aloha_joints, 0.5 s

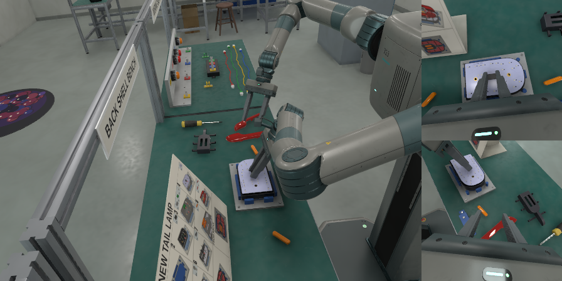R joints 108 73 -135 129 -111 29 10, 508 -288 973, 36 46 -81, 79 -62 0, 62. L joints 78 13 -104 117 -135 90 109, 545 -23 921, 47 0 -88, 0 -100 0, 23. Torso joints 795. Base. Camera 671 804 1705, 2 -80 -60, -99 5 -10
[1.357, 0.226, -1.811, 2.036, -2.363, 1.569, 1.900, 0.18, 1.879, 1.266, -2.357, 2.245, -1.934, 0.509, 0.174, 0.48, 0.795, 0.000, 0.000, 0.000]

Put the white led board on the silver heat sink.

[1.354, 0.222, -1.815, 2.039, -2.367, 1.584, 1.912, 0.00, 1.879, 1.266, -2.357, 2.245, -1.933, 0.509, 0.173, 0.48, 0.795, 0.000, 0.000, 0.000]
